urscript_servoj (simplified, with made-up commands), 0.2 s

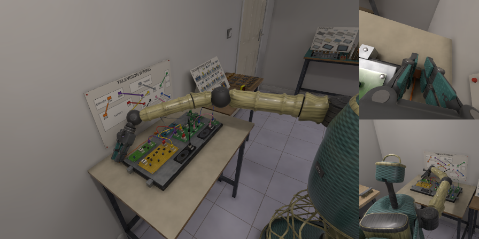R joints 89 20 80 44 132 52 -55, 1091 -61 31, 30 63 -71, 90 -44 -1, 17. Torso joints 518. Base. Camera 584 549 718, 20 -81 -55, -98 -20 -7
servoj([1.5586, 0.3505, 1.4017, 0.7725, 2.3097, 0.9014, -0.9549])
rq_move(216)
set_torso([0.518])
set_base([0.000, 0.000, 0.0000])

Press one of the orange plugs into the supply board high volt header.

servoj([1.5588, 0.3494, 1.4009, 0.7710, 2.3103, 0.9040, -0.9522])
rq_move(222)
set_base([0.000, 0.000, 0.0001])
